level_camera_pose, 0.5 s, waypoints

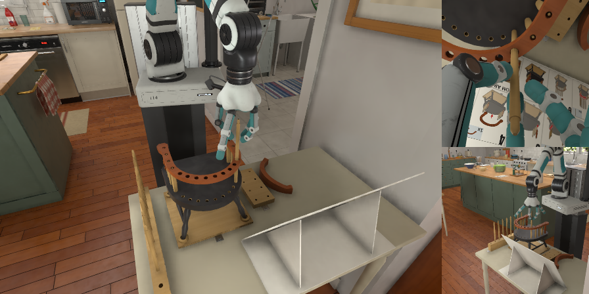R 45 343 543, 2 100 0, 99 -2 -12, 20, tips 0 -18 146, 107 -35 134, 11 14 147, -10 14 146, -107 -35 134. Base. Camera 662, 0 58 82, 100 0 0
R511586386502600500599498488020t500500500i500500500m500500500r500500500l500500500 B500500500

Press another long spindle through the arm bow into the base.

R510562384500600500599500486020i506498495m500501500l495498496
